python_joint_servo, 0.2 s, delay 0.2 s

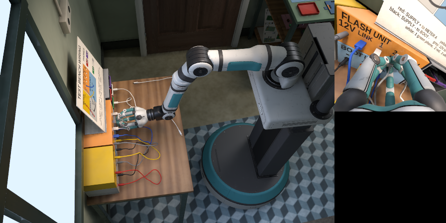R joints 3 82 86 -6 -69 115, 792 -19 906, 99 4 -14, -2 -92 -39, 8, tips 0 -10 145, 9 -3 145, 8 12 146, -7 9 146, -11 -6 146. Torso joints 848. Base. Camera 626 781 2360, -5 -49 -87, -99 11 0
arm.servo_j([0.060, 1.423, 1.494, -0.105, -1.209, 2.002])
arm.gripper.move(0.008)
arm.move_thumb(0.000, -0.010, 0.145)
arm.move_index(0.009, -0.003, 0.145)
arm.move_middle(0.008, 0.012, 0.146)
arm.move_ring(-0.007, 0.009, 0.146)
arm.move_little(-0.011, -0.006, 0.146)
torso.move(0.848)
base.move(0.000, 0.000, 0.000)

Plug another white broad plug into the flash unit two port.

arm.servo_j([0.074, 1.423, 1.487, -0.149, -1.206, 1.932])
arm.gripper.move(0.000)
arm.move_thumb(0.000, 0.000, 0.139)
arm.move_index(-0.006, 0.002, 0.135)
arm.move_middle(-0.003, -0.004, 0.135)
arm.move_ring(0.005, -0.006, 0.134)
arm.move_little(0.005, 0.002, 0.135)
